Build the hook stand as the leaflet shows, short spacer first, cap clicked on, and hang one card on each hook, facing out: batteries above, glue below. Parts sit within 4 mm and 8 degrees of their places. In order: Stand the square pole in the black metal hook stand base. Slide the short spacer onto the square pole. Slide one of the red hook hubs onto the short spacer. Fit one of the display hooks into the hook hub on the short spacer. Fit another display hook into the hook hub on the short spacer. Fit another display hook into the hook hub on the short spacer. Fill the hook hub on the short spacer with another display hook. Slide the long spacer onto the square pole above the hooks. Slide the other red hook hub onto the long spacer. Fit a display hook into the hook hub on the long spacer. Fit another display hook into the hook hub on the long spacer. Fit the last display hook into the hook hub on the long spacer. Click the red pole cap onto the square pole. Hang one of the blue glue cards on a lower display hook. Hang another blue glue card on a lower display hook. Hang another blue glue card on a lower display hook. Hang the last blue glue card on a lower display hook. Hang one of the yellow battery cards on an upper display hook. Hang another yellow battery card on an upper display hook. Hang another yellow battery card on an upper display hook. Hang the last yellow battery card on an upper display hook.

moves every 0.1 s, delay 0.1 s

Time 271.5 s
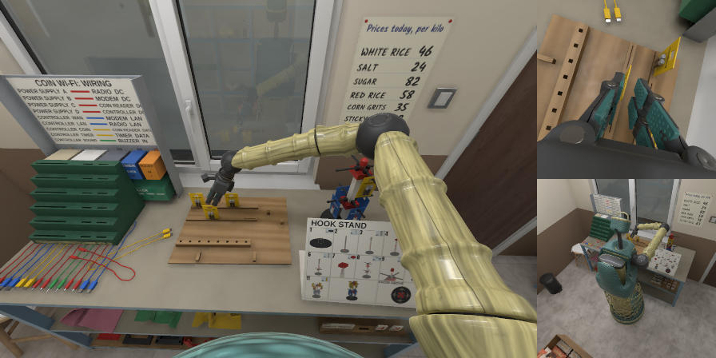C539 R439657403453588504501496600018e570563358

R500500500e514537502
Re512538501
R500500501e508528500
R500500501e503514500
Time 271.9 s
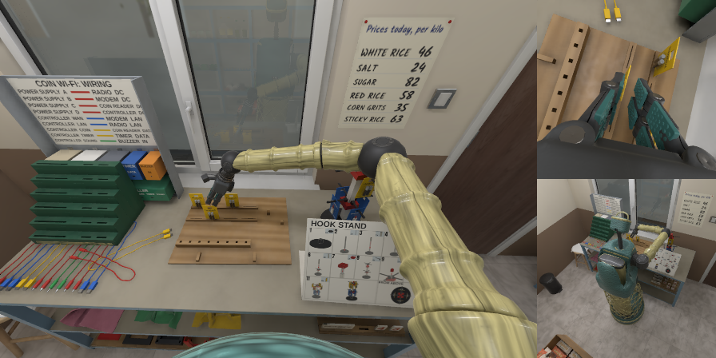C539 R439658403453588504501496600018e575577359

Re501504500
hold
hold
hold
R499506499500501499500
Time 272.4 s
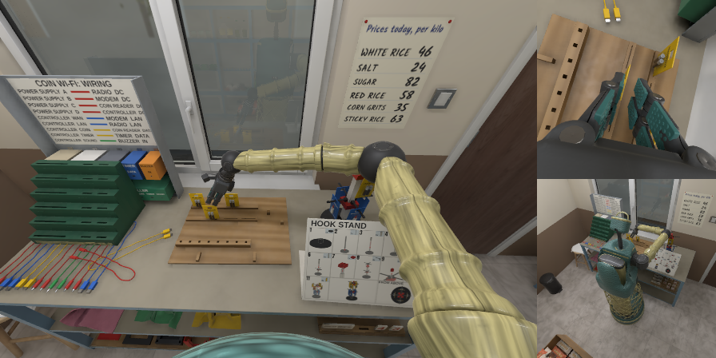C539 R439658403453588504501496600018e575579359

R498512498499501499500
R497516498
R497517499
R497513500
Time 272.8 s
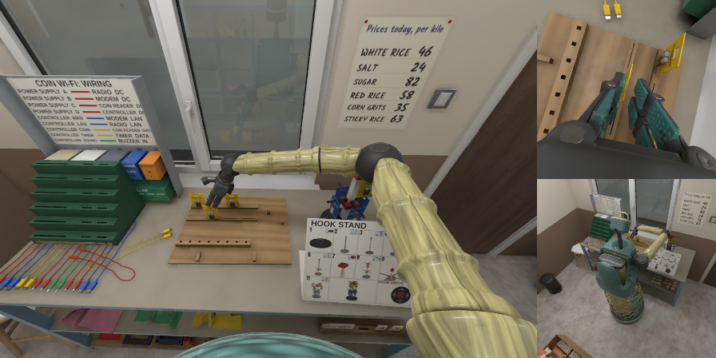C539 R438662403454589503502497600018e574580359

R498508500e499510500
Re500507500
R500501500
hold
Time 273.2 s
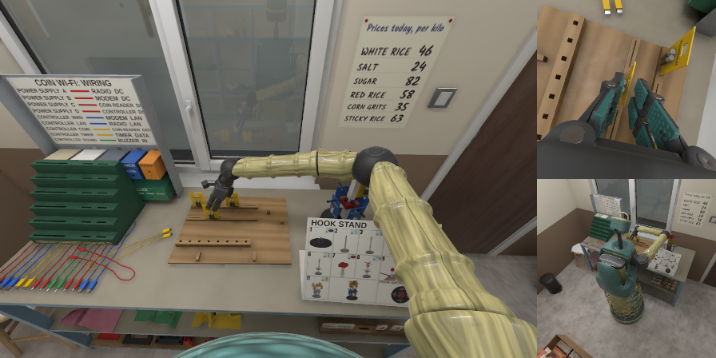C539 R438666402454589503501497600018e573583359

R499501499
R499500500500500500482
hold
hold
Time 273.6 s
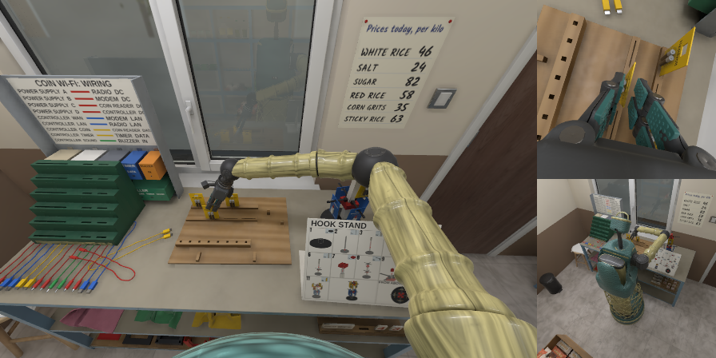C539 R437666403454589503501497600017e573583359

hold
hold
hold
R500491499
R500481499
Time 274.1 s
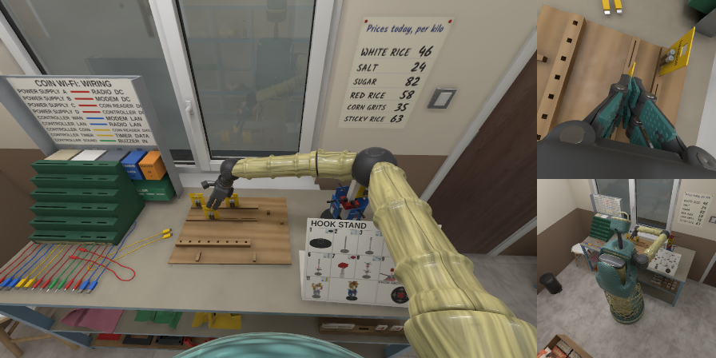C539 R437666403454589503501497600001e572583359

R501474499500501500500e504487500
R504473500500502500500
R514476503500508500500
R525479505499516500500
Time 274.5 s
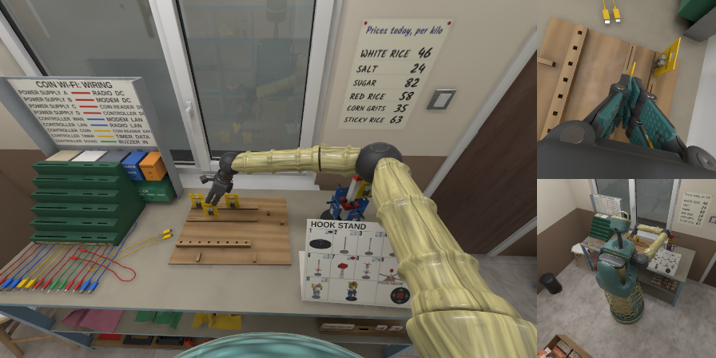C539 R438658402454589504503497600001e574578359

R537477507499524500500e531469491
R546474509499529500500e534465488
R551472510499532500500e535461485
R553471511499533500500e534461483
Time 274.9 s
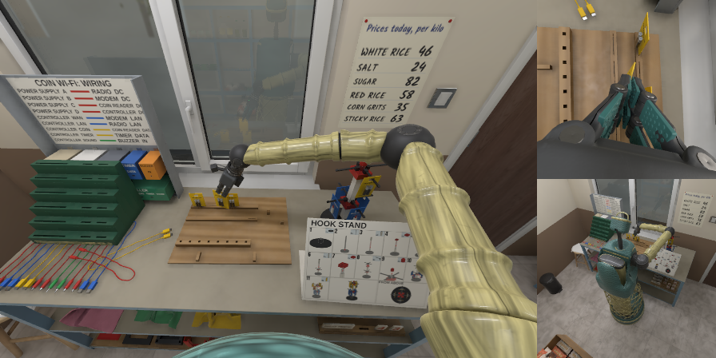C539 R456644406458588522542497591001e591559353

R555473511499534499500e530466483
R555474512498534499500e527470483
R556475513499535499500e524474483
R556477512499535499500e523477483
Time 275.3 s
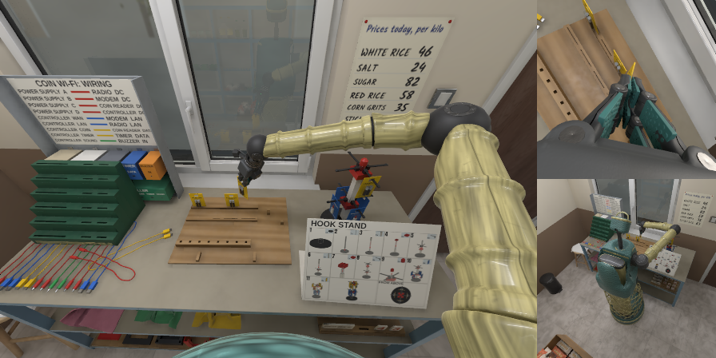C539 R477634411472588537577498563001e601549347

R557479512499534499500e520480484
R558480512499535499500e518482485
R558482512499535499500e516484486
R558482512500535499500e514485487
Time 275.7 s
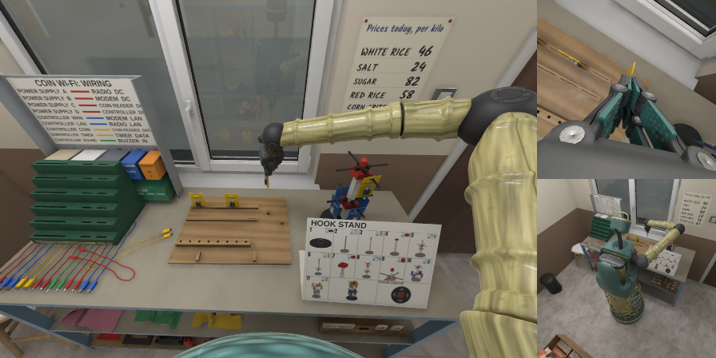C539 R503624416493589546599499516001e611540340

R559481512500535499500e513488488
R558481512499534499500e511489489
R559480512499535500500e510489489
R558479512499535500500e507490491
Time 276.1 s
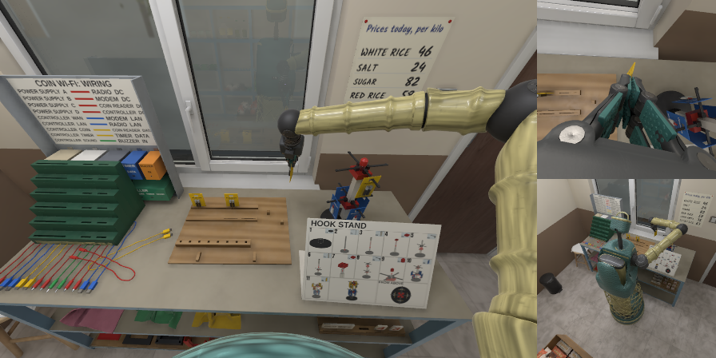C539 R528616420517589543594499465001e618535334

R557478511499535499500e505490492
R557477511500535499500e504491493
R554478510500533499500e503494495
R550479509499531499500e501495497
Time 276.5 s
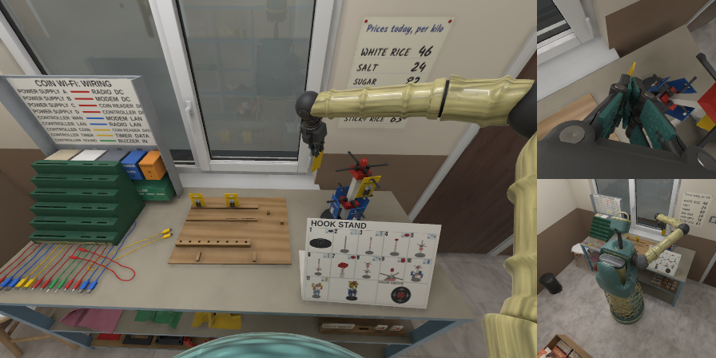C539 R554606425536589529563500422001e622531330

R544483508499527499500e500497499
R535488506500522499500e500499499
R525501501500516499500e501502500
R516513497500510499500e503506501
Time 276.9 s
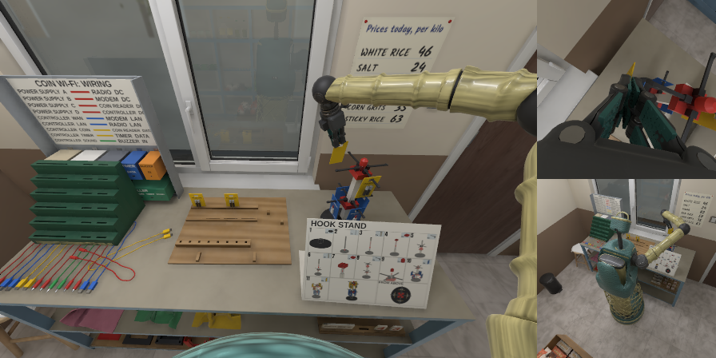C539 R573599428544589513527500404001e623529328

R508516496e504507501
R503513496499501500500
R500506498
hold
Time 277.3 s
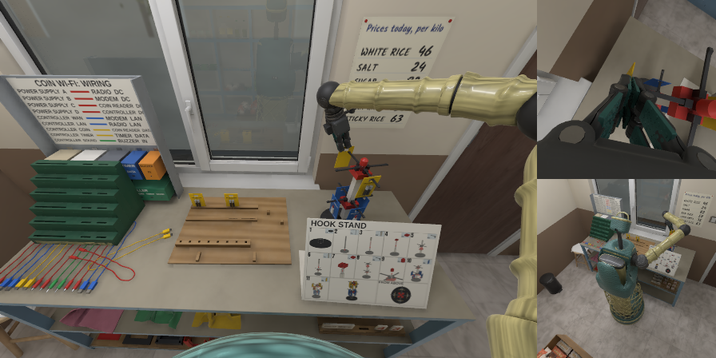C539 R578605426546588508518500402001e624532328

hold
hold
R501496494500501500500
R502494487
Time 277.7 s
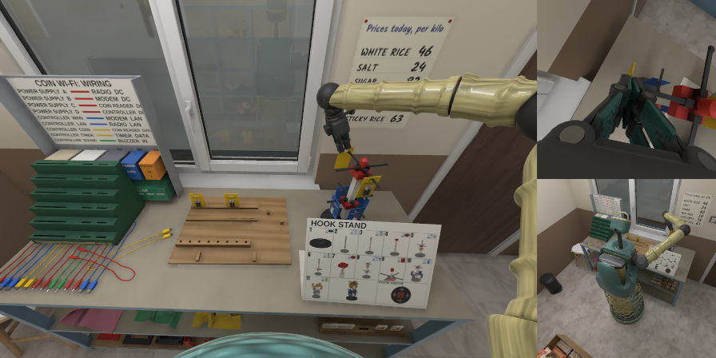C539 R578605426546588508518500402001e624532329

R502495481
R503499478e513498489
R504501478e514500489
R503501480e513501490
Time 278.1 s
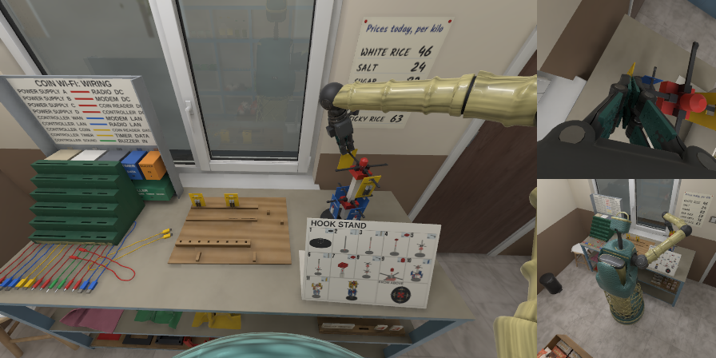C539 R579604418546588508517500401001e631530323

R502502484
R501504490
R500503496
hold
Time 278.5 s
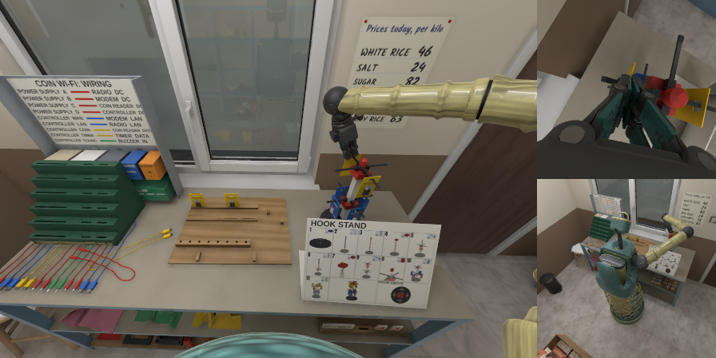C539 R580605412546588508517500401001e634530320

hold
hold
R499499499500500500510
R499499500500500500507
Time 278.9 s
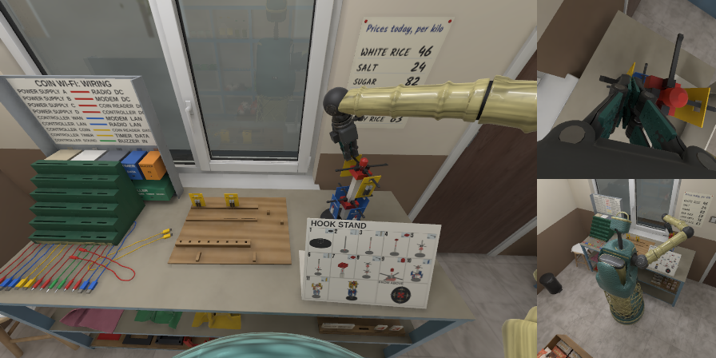C539 R580605412546589508517500401001e633530320

hold
R500500500
hold
hold
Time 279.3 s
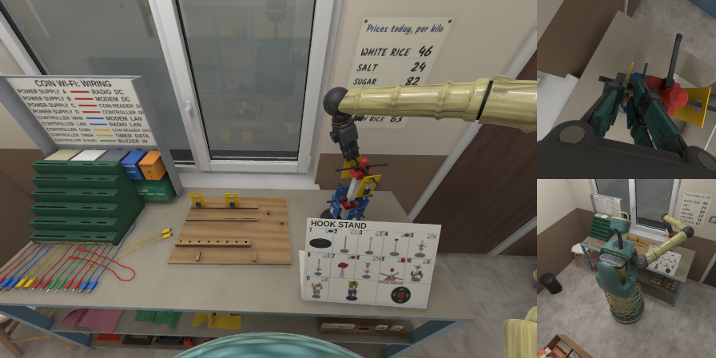C539 R580605412546589507517500401013e634530320

hold
R495492499
R491483498
R486474497e492489500
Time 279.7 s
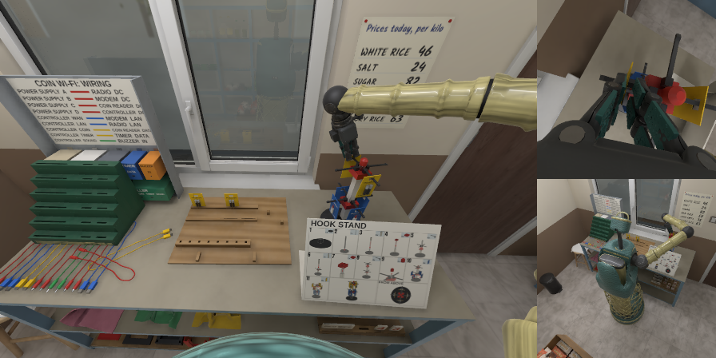C539 R579603412546589507517500401013e633530320

R482471497500500500505e491488501
R478476498500496499500e489489503
R473485500500491499500e488491505
R464500502500484500500e487497508
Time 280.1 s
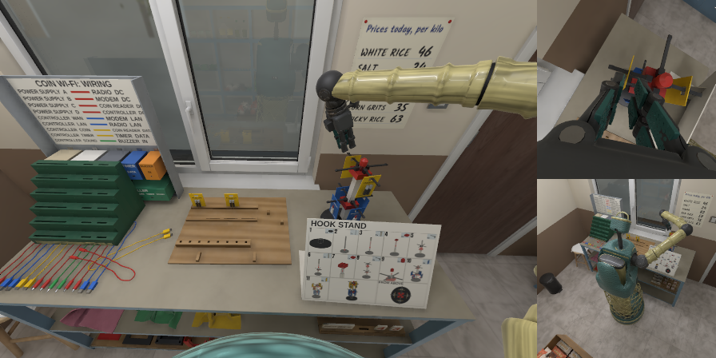C539 R569592411546588511523500403018e628524321

R456512503500477500500e486501511
R449519504500471500500e485505514
R443521505500468500500e483506516
R441523505500467500500e483509517
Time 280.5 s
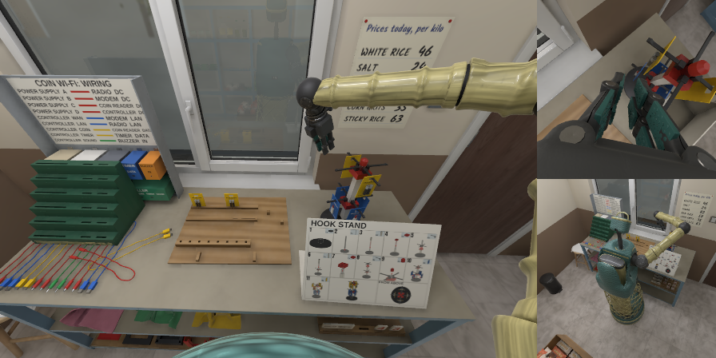C539 R548599413538588527560499420018e621525327

R441523504500467500500e482510517
R441523504500467500500e483512517
R441522504500466501500e482514517
R440522505500466501500e482515517
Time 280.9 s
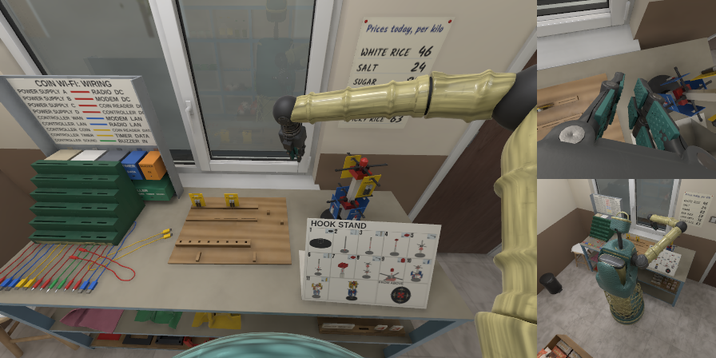C539 R525608415524588540588497453018e614528333

R440522505501466501500e481517517
R441522504501467501500e481518517
R441523503501467501500e479521518
R441522504501466501500e478521517
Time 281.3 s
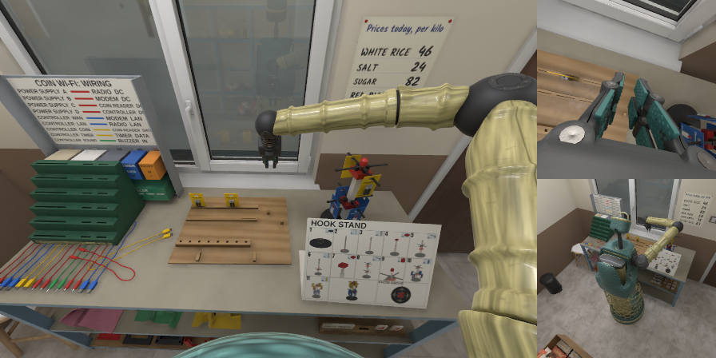C539 R499617417502589546600497501018e605535341

R440523504501466501500e476524518
R441522504501467501500e474526518
R442522504501467501500e473528517
R441523504501467501500e470532517
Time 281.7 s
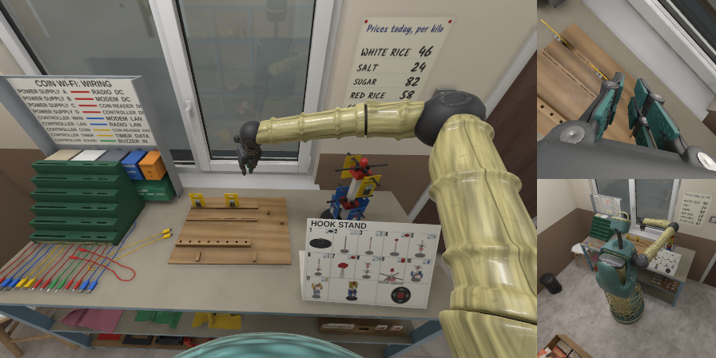C539 R470629419477589540584497554018e591547351

R441522504501466501500e467535517
R441522504501466501500e464538516
R441523504501467501500e460540514
R443523504502468501500e457545512
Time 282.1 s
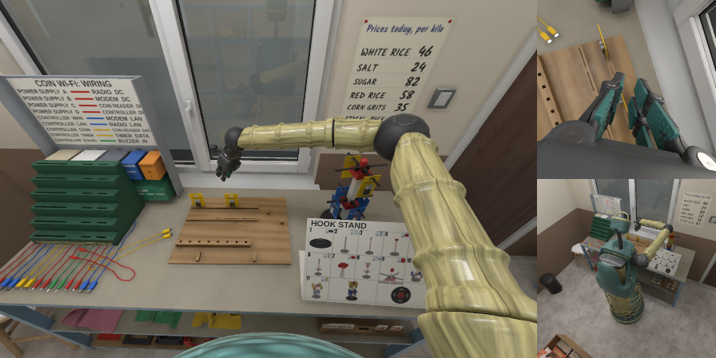C539 R448637421462589526552497585018e579559356

R444522504502469501500e453546509
R451524503501473501500e452542506
R459525503501478501500e456534502
R472526502501486501500e468527500
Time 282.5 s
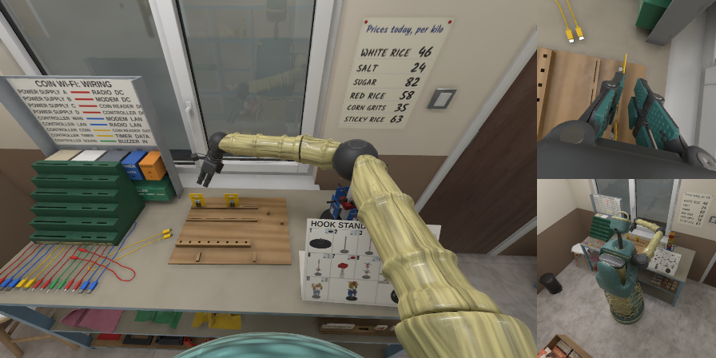C539 R423650422454589506507497600018e554582360

R484526501501494501500e479522500
R493519501e490514500
R497511501501500500500e497508499
Re498506500
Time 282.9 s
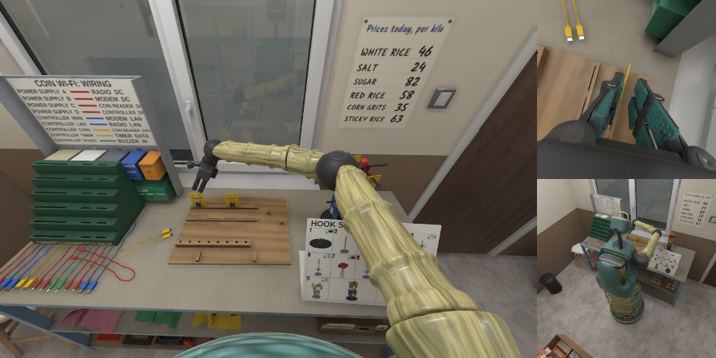C539 R418657423453588504502497600018e548586360

R499501500500500500500
hold
hold
R500500500
hold
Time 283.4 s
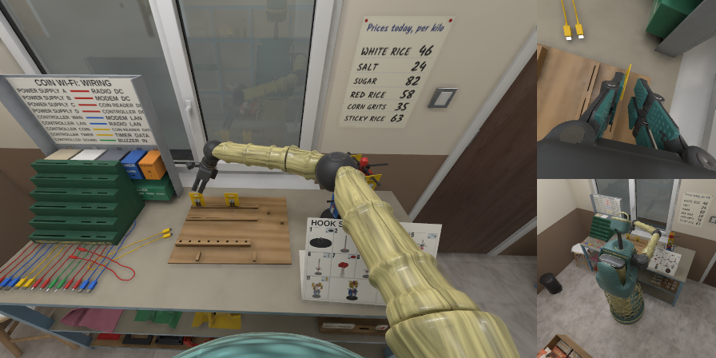C539 R418657423453588504501496600018e548588360

R501500500
hold
R500500500
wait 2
R499506499500500499500
R497512498500499498500
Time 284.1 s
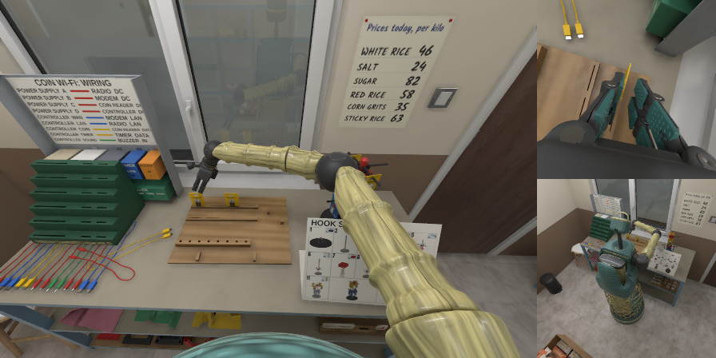C539 R418657423454588504502496600018e547588360

R495516499
R496516500
R498513500
R498509500
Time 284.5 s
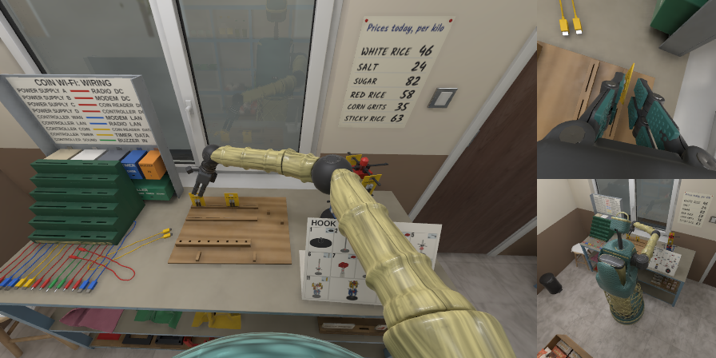C539 R417663423455589503500497600018e545590360

hold
hold
R500499500500500500482
hold
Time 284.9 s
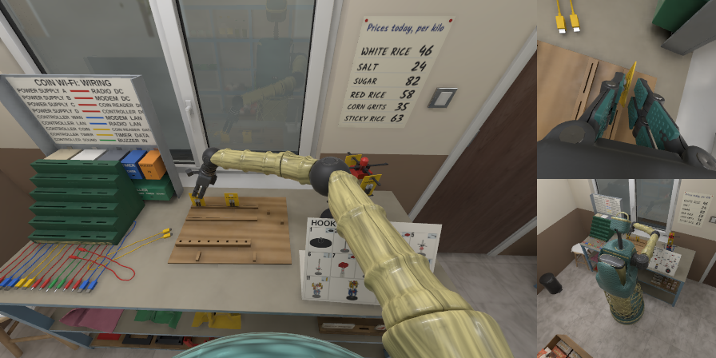C539 R416666423455589503501496600018e544591360

hold
hold
hold
hold
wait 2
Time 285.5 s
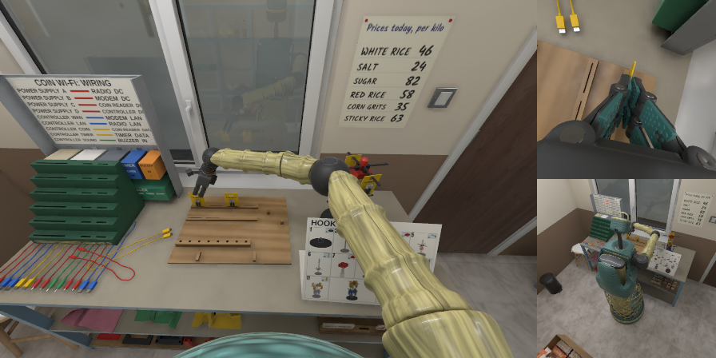C539 R416666423455589503501497600001e543591360

hold
R499499499
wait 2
R500491499
R500482499
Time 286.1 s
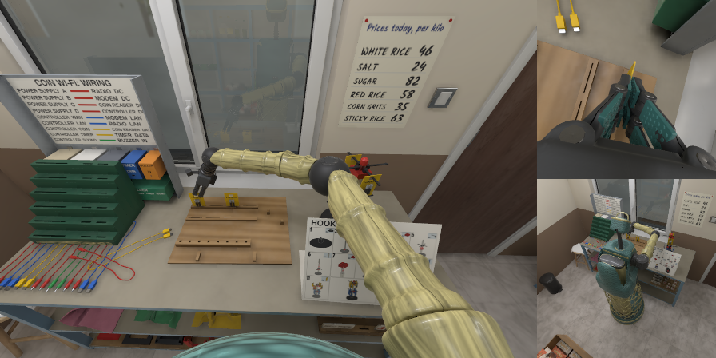C539 R416665422455589504501496600001e544590360

R501474499500501500500e505488501
R505472498500502500500
R520472495500506500500
R536473491499510500500e545473501
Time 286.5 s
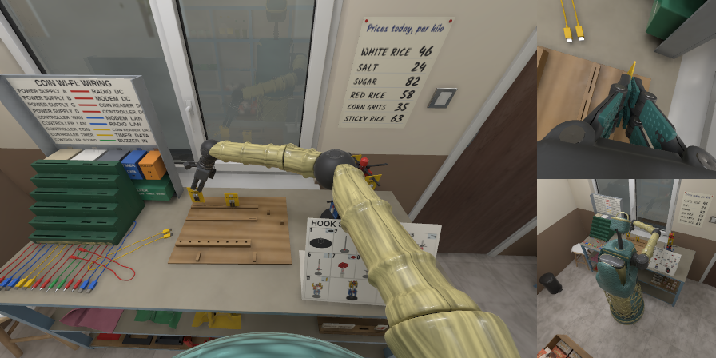C539 R418655422455589505504496600001e546586360

R548472488499513501500e555471499
R554470487499515500500e559467495
R557469486498516500500e559464491
R557471485498516500500e557466487
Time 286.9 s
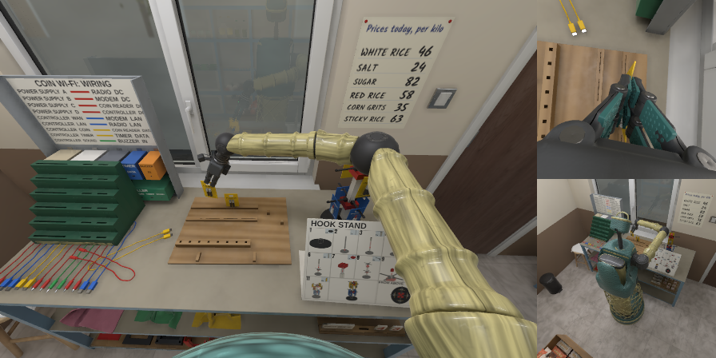C539 R439642417457589515525496597001e569572359

R558472485498517500500e554467484
R558474485498517500500e552470481
R559475485498516500500e552473478
R561477485499516500500e552476475
